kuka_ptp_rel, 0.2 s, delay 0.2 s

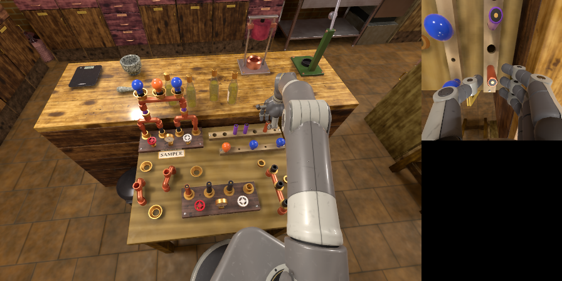R joints -27 69 -10 51 -6 66 -39, 753 292 110, 5 4 -100, 79 61 7, 36, tips 0 -31 176, 30 29 178, 0 28 178, -30 29 178. Torso joints 844. Base. Head 32 55. Camera 1 195 922, 48 30 -82, 53 -85 0

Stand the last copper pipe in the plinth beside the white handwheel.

PTP_REL {A1 -0.01, A2 0.04, A3 0.01, A4 0.05, A5 0.04, A6 -0.11, A7 0.04}
GRIP(35.6)
